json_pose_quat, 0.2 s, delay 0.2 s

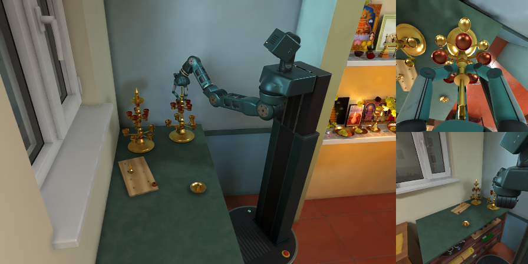R 287 -563 285, 0 0 -100, -90 44 1, 19, tips 0 -18 152, 15 9 152, -15 9 152. Base. Camera 948 925 1019, -40 -76 -51, -89 45 3
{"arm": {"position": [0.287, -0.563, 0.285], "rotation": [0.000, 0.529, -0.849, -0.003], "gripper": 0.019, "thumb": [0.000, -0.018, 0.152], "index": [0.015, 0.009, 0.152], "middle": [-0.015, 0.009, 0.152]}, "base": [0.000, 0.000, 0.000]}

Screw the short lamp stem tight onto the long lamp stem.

{"arm": {"rotation": [0.001, 0.303, -0.953, 0.000], "gripper": 0.023, "thumb": [0.000, -0.020, 0.152], "index": [0.017, 0.009, 0.152], "middle": [-0.016, 0.009, 0.152]}, "base": [0.000, 0.000, -0.001]}
